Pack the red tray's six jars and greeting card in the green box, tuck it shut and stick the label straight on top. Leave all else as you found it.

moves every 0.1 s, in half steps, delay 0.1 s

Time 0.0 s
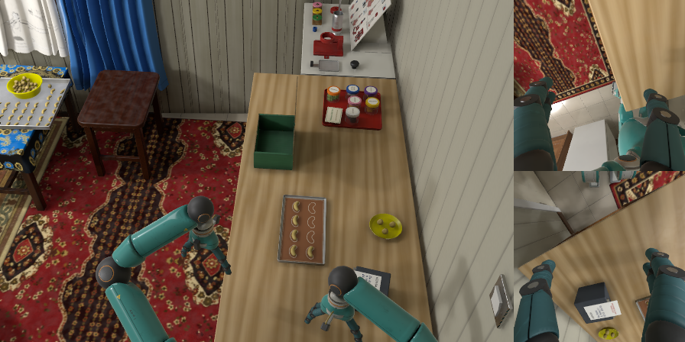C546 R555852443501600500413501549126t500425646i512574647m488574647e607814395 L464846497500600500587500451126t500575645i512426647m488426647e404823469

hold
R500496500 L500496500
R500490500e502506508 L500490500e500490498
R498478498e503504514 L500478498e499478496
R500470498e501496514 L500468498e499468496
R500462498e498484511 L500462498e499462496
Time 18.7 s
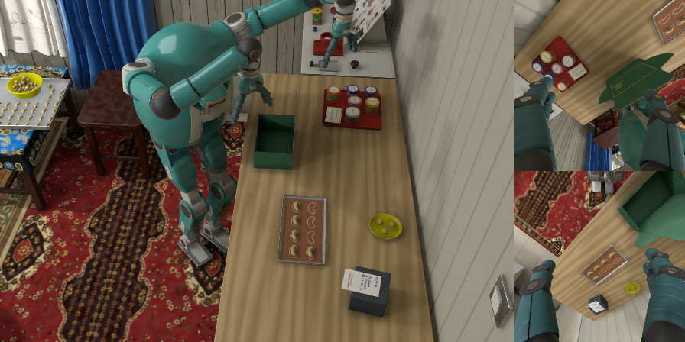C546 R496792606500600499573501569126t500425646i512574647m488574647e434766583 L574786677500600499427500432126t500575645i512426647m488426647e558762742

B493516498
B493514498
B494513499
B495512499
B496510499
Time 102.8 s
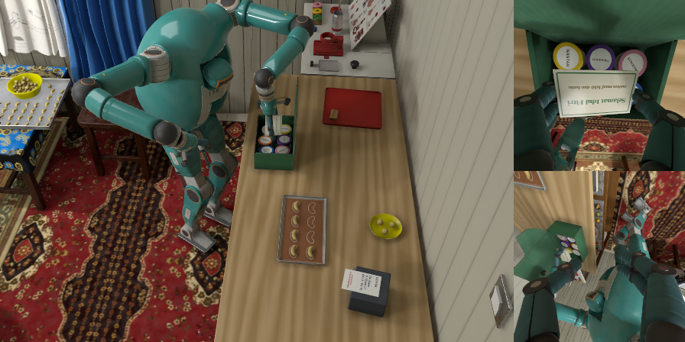C546 R451829599530579553406535502052t500465646i512534647m488534647e368773603 L516862665515599499494500400086t500554645i512452646m488452646e545791729

hold
L501508501
L500520503500498500500
L499536501
L499544501
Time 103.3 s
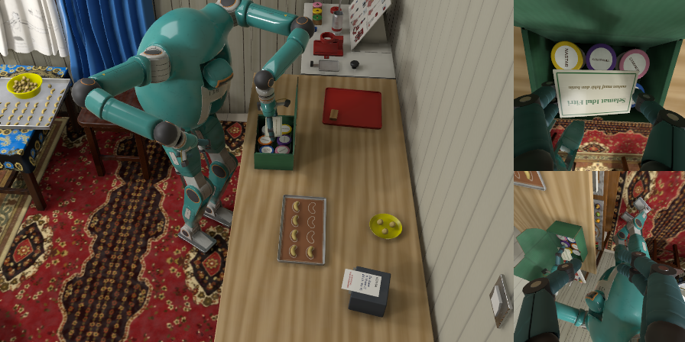C546 R451829599530579553406535502052t500465646i512534647m488534647e368773603 L515866665515599499495500400086t500554645i512452646m488452646e545794729

L500540500
L500528500
L500516500
L500510500
L500506500
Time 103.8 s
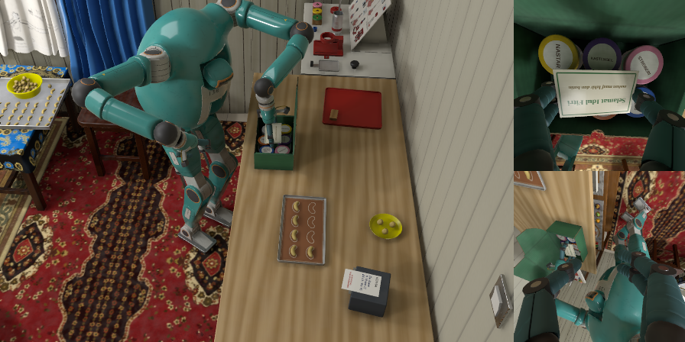C546 R451829599530579553406535502052t500465646i512534647m488534647e368773603 L515873665515599499495500400086t500554645i512452646m488452646e545798728

hold
hold
L500500500t500497500i500502500m500501500
L500498500t500500501i500500501m500500501
L500496500t500502500i500498500m500498500
Lt500503500i500497500m500497500
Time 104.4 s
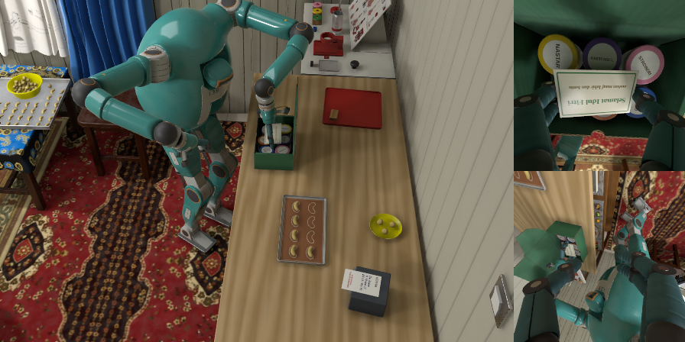C546 R451829599530579553406535502052t500465646i512534647m488534647e368773603 L515873665515599499495500400088t500556645i512451647m488451646e545798728

Lt500503500i500496500m500496500
Lt500507500i500491500m500491500
Lt500508500i500488500m500488500
L500498500t500505500
L497488500
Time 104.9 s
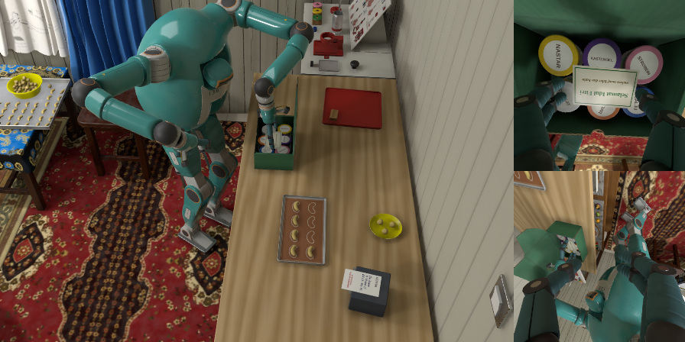C546 R451829599530579553406535502052t500465646i512534647m488534647e368773603 L515872665515599499495500400108t500564645i512439647m488439646e545798729

L494470500m500498500
L492446500
L489426500
L490416501500498500500
L492412506497494506500
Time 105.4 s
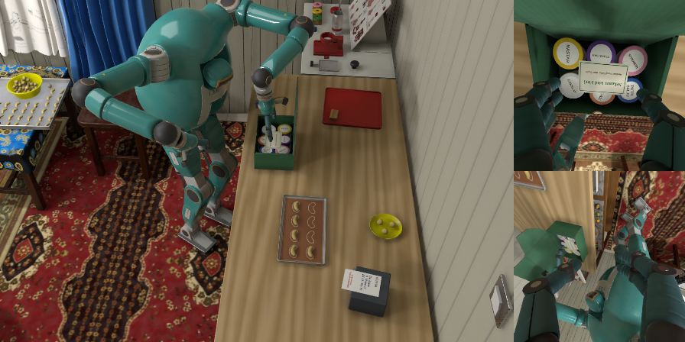C546 R451829599530579553406535502052t500465646i512534647m488534647e368773603 L513857666516599499495499400110t500564645i512437646m488437646e545789729

L497404514486480523500
L504396521473466538500e536470592
L507396527469460545500
L507400527471462544500
L506422520478470534500
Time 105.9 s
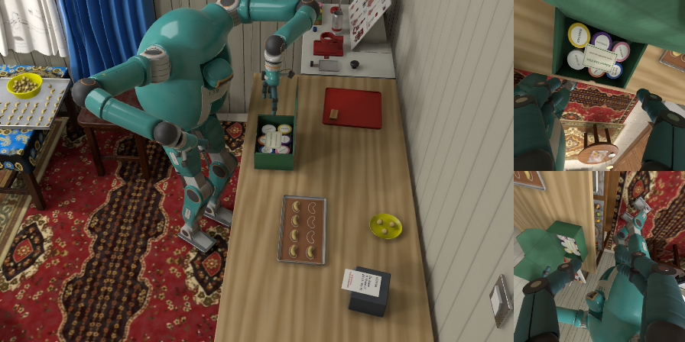C546 R451829599530579553406535502052t500465646i512534647m488534647e368773603 L513830671488597478526481405110t500564645i512437646m488437646e552782751

L504450513486480523500
L501476504493490513500
hold
L500500500
hold
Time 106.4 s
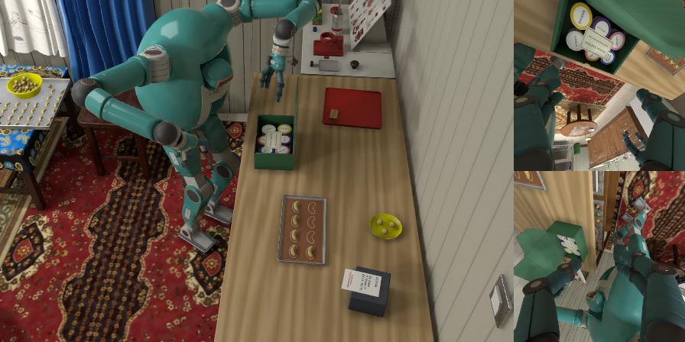C546 R451829599530579553406535502052t500465646i512534647m488534647e368773603 L513823672480593470537479410110t500564645i512437646m488437646e553782758

hold
B499498502
B498494507
B497489512
B496484517
B494480521
B493477525
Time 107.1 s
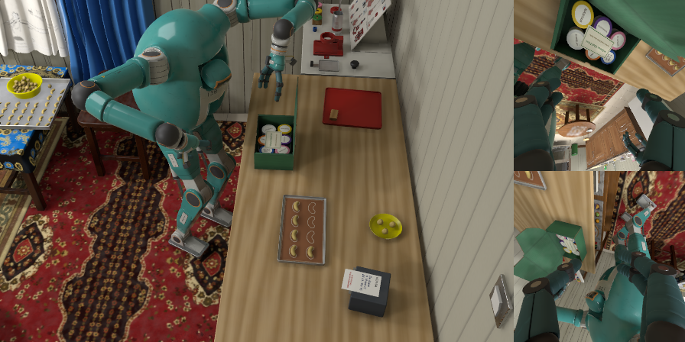C546 R452829596528579554406535498052t500465646i512534647m488534647e369773596 L511823672481593469541479411110t500564645i512437646m488437646e546782760

B492474529
B492470532
B491467535
B491465537
B490464540
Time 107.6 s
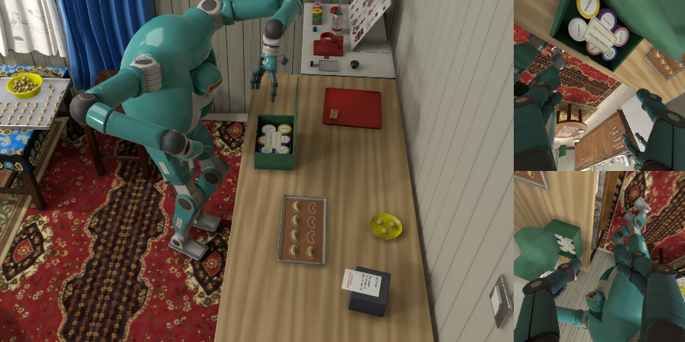C546 R454829588522579557407535487052t500465646i512534647m488534647e373773577 L505823670485593467551479416110t500564645i512437646m488437646e529782762

B490462541
B490461542
B490461542
B490462541
B490463540
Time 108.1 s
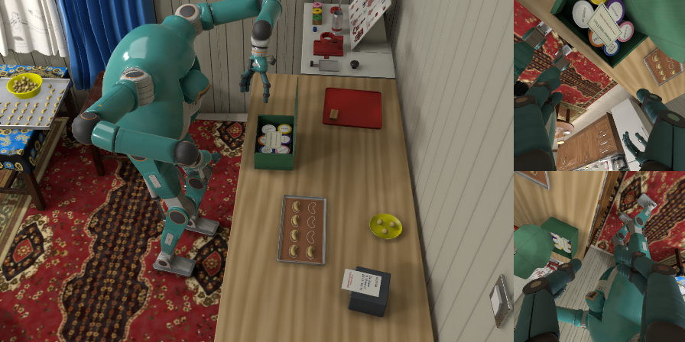C546 R460829578513579560410535473052t500465646i512534647m488534647e381773555 L497823667490593465563479425110t500564645i512437646m488437646e506782761

B490464539
B490466537
B491468534
B492471531
B493475528
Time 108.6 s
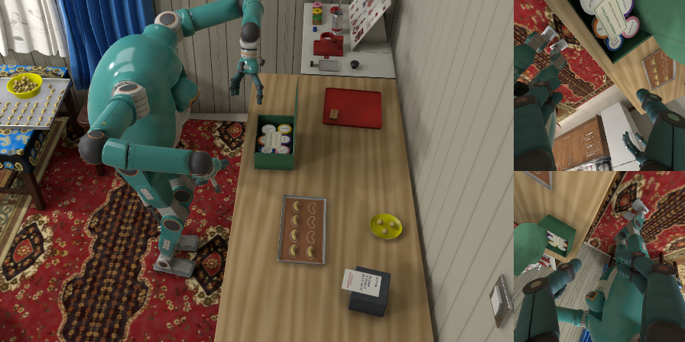C546 R465829570504579561415535461052t500465646i512534647m488534647e390773536 L490823663495593464573479435110t500564645i512437646m488437646e487782758

B494479524
B495483519
B496486514
B497491510
B499495505
